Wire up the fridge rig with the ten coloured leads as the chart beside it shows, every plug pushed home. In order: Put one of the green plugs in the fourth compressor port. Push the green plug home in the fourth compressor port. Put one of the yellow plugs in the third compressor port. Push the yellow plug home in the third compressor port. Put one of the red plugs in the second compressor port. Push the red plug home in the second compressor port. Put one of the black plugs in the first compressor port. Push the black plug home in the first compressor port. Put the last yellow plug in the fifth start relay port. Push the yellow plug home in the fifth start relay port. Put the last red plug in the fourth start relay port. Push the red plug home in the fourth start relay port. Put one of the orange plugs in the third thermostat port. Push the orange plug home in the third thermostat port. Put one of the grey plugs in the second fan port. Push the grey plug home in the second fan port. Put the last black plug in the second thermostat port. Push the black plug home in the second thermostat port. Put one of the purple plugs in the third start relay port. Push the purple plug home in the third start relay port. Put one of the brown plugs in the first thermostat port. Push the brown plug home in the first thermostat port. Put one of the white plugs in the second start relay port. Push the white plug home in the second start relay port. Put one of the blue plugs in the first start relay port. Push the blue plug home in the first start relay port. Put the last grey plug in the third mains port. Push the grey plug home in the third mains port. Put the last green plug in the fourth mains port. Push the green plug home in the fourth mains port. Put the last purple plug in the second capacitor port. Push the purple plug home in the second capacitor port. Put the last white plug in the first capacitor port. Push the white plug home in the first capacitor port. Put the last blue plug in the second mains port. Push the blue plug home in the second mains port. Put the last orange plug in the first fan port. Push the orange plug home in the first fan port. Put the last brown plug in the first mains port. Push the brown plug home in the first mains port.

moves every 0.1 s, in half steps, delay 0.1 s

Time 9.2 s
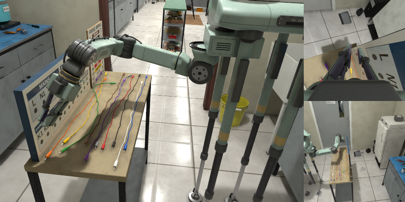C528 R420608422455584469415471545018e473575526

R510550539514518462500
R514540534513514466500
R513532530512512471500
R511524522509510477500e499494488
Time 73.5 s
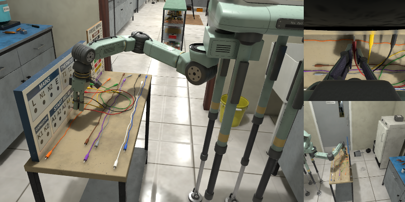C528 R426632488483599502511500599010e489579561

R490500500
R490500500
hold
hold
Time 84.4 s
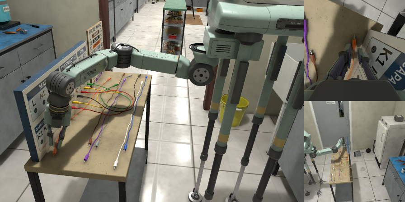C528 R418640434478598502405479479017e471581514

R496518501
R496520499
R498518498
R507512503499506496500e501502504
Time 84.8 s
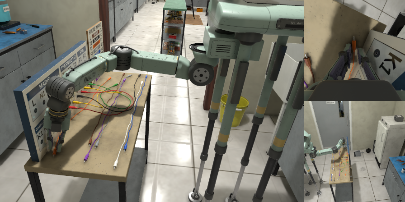C528 R417644434478598501405479479017e471584514

R515506505496512491500e502498508
R520504506495514489500
R522504506497512488500
R522502506497512486500
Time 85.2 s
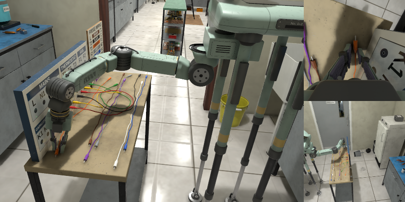C528 R420646435484599500402484488017e471584515

R522502506497514486500
R522502506497514488500
R522502506499512488500
R522502506499512488500
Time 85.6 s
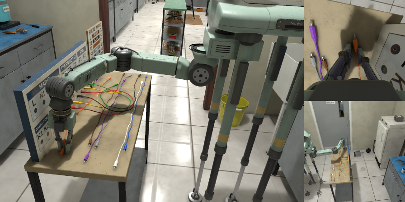C528 R425646436493600499400493498017e471586517

R519502504500512490500
R513502503498508492500
R504502501
hold
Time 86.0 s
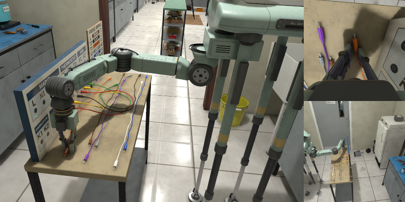C528 R428646437500600499400500505017e471587517

hold
hold
hold
hold
R497500497494494499500
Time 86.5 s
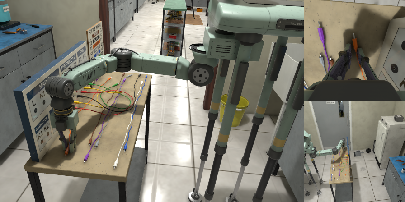C528 R428646437500600499400500505017e471587517

R494498493486488501500
R494498493482486500500
R494498493484486499500
R495498495490490500500
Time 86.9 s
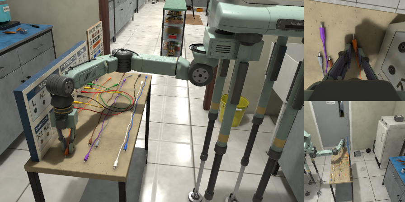C528 R428646436500600491400500498017e471590521

R498500498
hold
R500502500500500500482
hold
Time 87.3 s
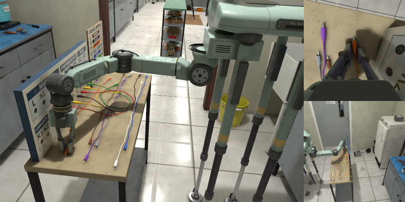C528 R427646435501599486400500493017e471591522

hold
hold
hold
hold
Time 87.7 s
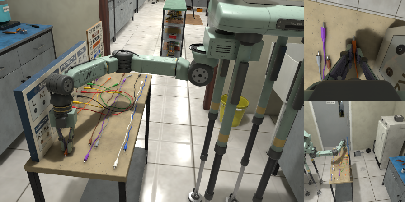C528 R427646435501599486400500493011e471591522

hold
hold
R510482498e501486504
R518462500500502500500e502476508
R528440504500512500500e506466517
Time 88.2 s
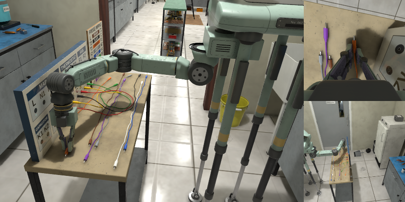C528 R428643435501599486400500493010e472590522

R533424511500522500500e507460521
R534406523500534500500e511448530
R534398534500542498500e516440537
R531396547500550498500e522438544
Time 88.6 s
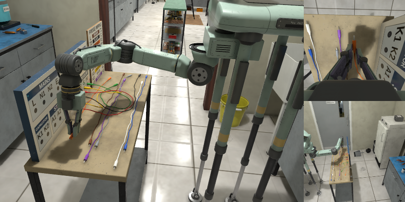C528 R436625439497599486401499514010e473581527

R526400556500554498500e526440545
R525408566500554498500e532442552
R524416581502556498500e540446561
R518434594502554498500e544460570
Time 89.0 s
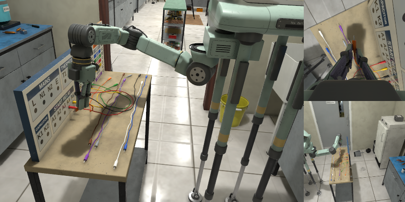C528 R442604452492599487414500551010e480568538

R515452607500556498500e552468579
R513474614500554498500e557478584
R510490619502554498500e561488581
R506498622502556498500e564492578
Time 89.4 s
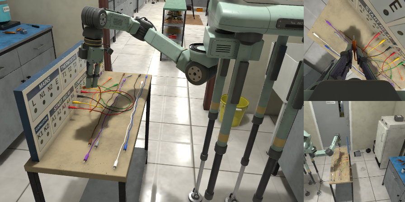C528 R446595475488599491442500581010e491560555

R504502622502556500500e567496573
R497504617500554500500e565498564
R488508615500552498500e561500554
R475512600502548498500
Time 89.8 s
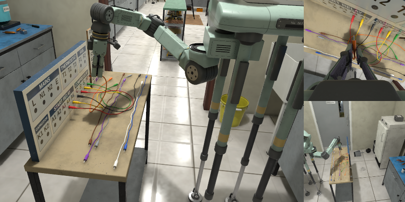C528 R446596501486599496480501598010e506560571

R459518576502544500500
R446516543502534500500
R444512516500522502500
R452506504500512502500
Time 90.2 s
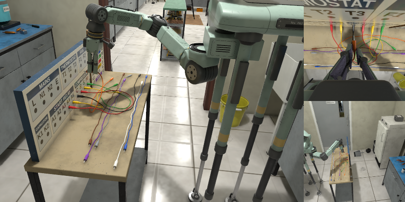C528 R437599515487599501510501600010e510561575

R467502501
R484500499e494494491
hold
hold
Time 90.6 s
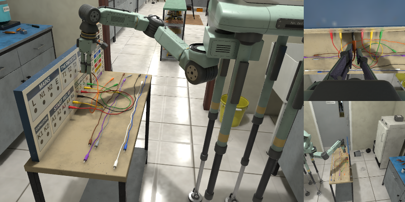C528 R431600516486599501513500599010e507561572

hold
R494500499
R488498501
R486498501
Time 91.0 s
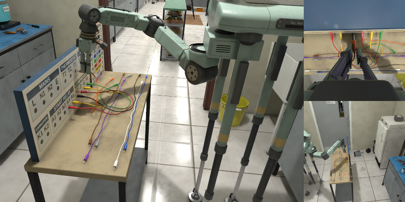C528 R431600516486599501513501599010e507560572

R488500501
R490500500
R490500500
hold
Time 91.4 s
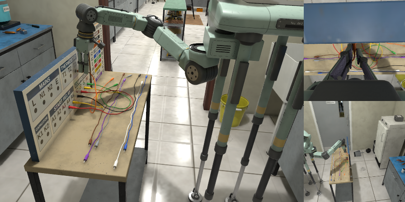C528 R428599516487599501513501599010e505561571

hold
hold
R488500503
R482500502500500502500
R482500502501500504500
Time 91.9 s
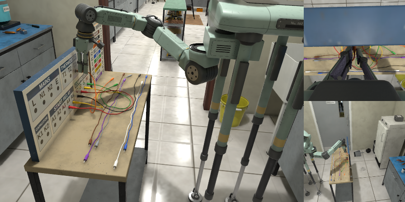C528 R427599516487599501513500599010e504561570

R482502502502500508500
R486502503501500506500
R494500501500500502510
R496500501500500500508
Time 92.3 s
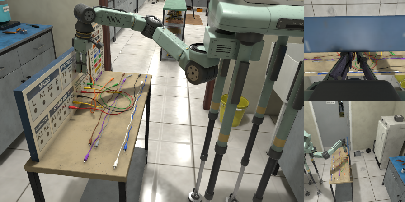C528 R426599516487599502512500599010e503561569

hold
hold
R504500499
R525506501500498502500
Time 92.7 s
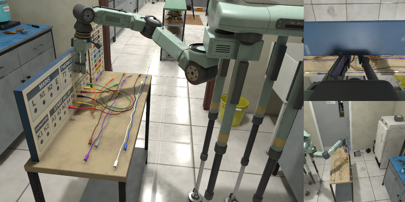C528 R426599516487599502512500599018e503561569

R543512501500496502500e528500527
R532510505e523500522
R510504508e510502510
R491502506e498502498
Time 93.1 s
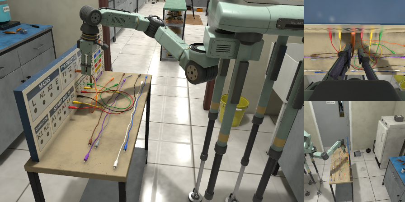C528 R432601517485599502510499599018e507561573

R480500504498500502500e493502495
R472498504500500508500e495502497
R464500506501500514500e498502498
R465502508501502512500
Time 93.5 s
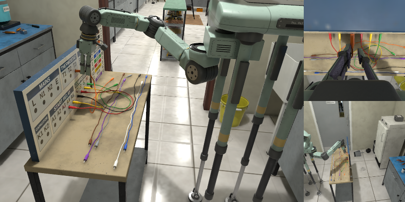C528 R430601517484599501509500600019e507562573

hold
hold
R486500501
R503496495
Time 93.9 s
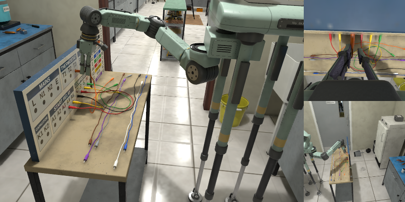C528 R430601517483599501508500600019e507562573

R515482495
R526464496
R542452507500510502500e533470511
R555450525500518500500e549466518
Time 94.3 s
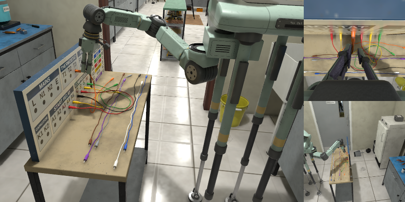C528 R433598516480598502510500599018e510560575

R561466554498530500500e564478531
R565488580498544498500e578490540
R556510596498554498500e581500542
R545526603498560498500e578504536
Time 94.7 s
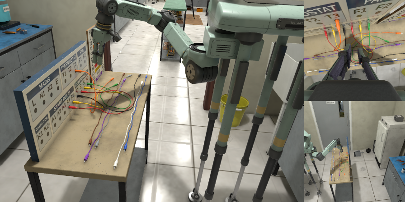C528 R446590527480598506531501595018e524555581

R535534605497562497500e568508530
R530540608497564497500e562508523
R525542605498564498500e555508519
R525542603500564498500e549508516
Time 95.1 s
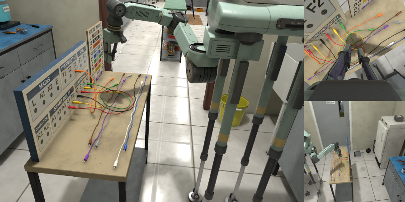C528 R455597549485598511571503571018e540557587

R524542601500564498500e542510513
R523544604498564498500e537510510
R523544604498564498500e533512509
R522542602498562498500e526512509
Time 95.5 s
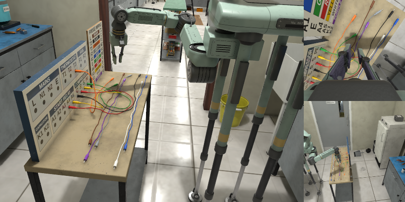C528 R460607572493599515596502528018e550559590

R525542603500562498500e522514507
R524540599500562498500e518516506
R525536595500562498500e514518507
R523532587500556500500e510514506
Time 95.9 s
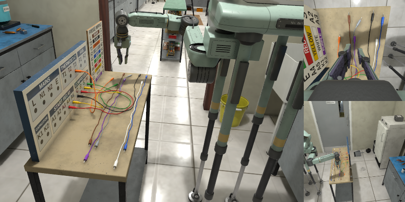C528 R466616595502599515598501481018e555563592

R522528575500548500500e507510505
R516520556500538500500e503510503
R513514540500526500500e500506502
R508510527500512500500
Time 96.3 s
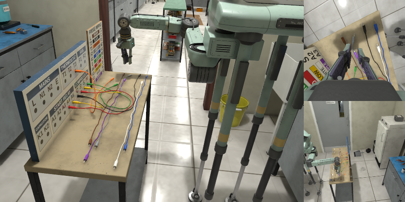C528 R471622611507599512584500446018e556566593

R505504513
R501500504
hold
hold
R494518493500502500500
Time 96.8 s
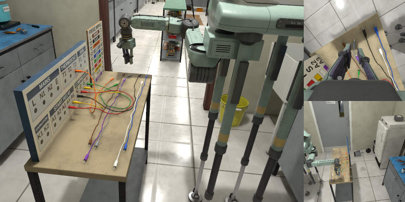C528 R472623614508599511581500441018e557566593

R491540488500504500500
R489560488500506500500
R492570492500508500500
R497564495500506500500e495524505
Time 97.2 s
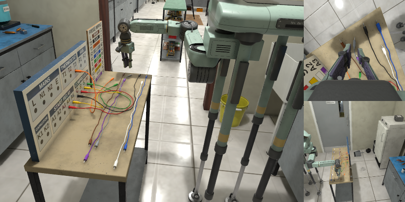C528 R471631613508599511579500439018e555570594

R499556496500504500500
R500538500
R500526500
R500516500
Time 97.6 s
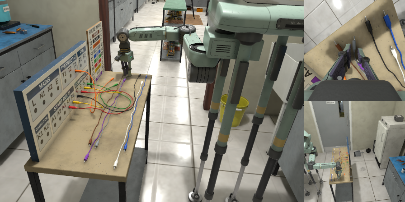C528 R470643612509599511577500436018e554576596

R500510500
hold
hold
R500502500500500500482
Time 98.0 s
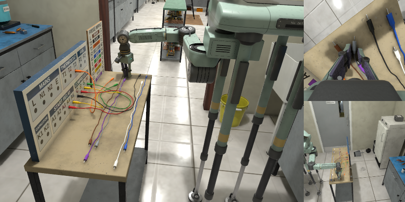C528 R470646612509599511577500436018e554577596

hold
hold
hold
hold
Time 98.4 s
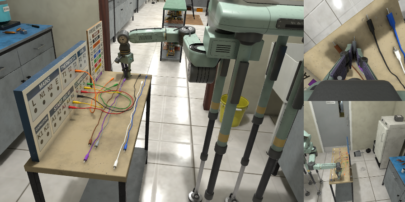C528 R470646612509599511577500436011e554577596

hold
hold
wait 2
R500482500
R500458498500498500500
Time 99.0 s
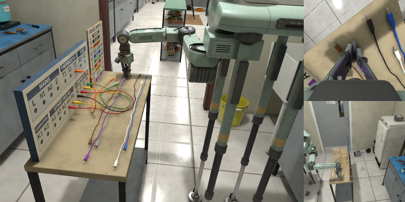C528 R470645612509599511577500436010e554577596

R499434494500488500500e503464493
R495416487500474500500e504456491
R493406477500460500500e504456489
R489402468500448500500e503456487
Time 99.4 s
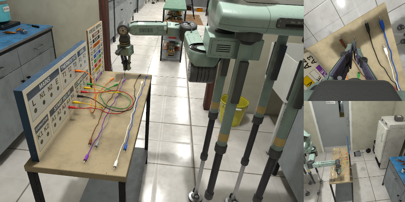C528 R469630610507599512585500448010e555570595

R488404464500440498500e499460488
R487406458500438498500e497466488
R485410452500436500500e495470489
R482416447500436500500e491472488
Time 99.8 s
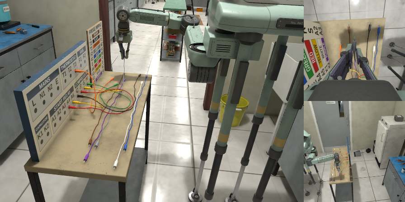C528 R467609601501599514600500491010e555562592

R478424437500434498500e483474487
R476432425500434498500e477480489
R475454413500434500500e474490493
R471474404498434500500e468498495
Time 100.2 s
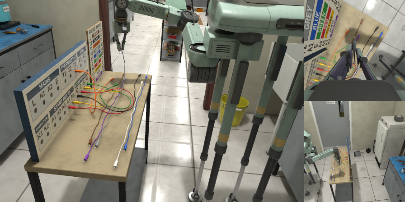C528 R461593586494599513592500540010e552556589

R471494404498436500500e462506496
R470504402500436500500e458512497
R470514400500436500500e452516496
R466520401498436500500e446522495
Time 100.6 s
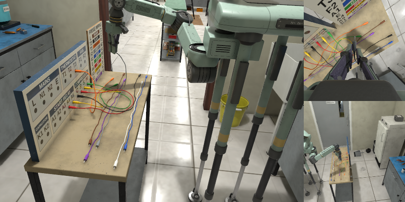C528 R455592565489599509562499579010e544557588

R460528410498438500500e439526493
R453532424500444500500e436524487
R444528459500456500500e442524486
R438518489498468500500e450518484
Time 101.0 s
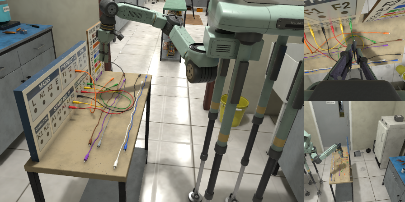C528 R445598547487599504521499598010e531561587

R448508505498484500500
R460502505
R472500504
R482500502
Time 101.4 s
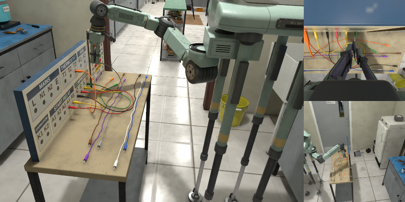C528 R434599547487599501511500599010e522564584

R486500503
R488500503
R490500500
R490500502
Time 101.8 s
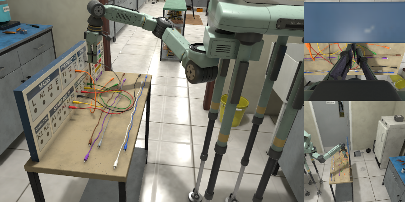C528 R431599548486599501511500599010e519564582

hold
hold
hold
R490500502
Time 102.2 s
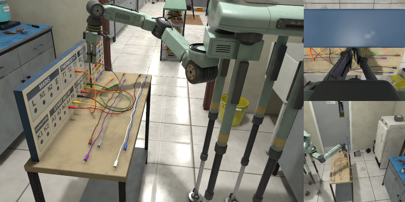C528 R431599548487599501511500599010e518564582

R484500501
R482500502501500504500
R482500502502500508500
R490500502501502506500
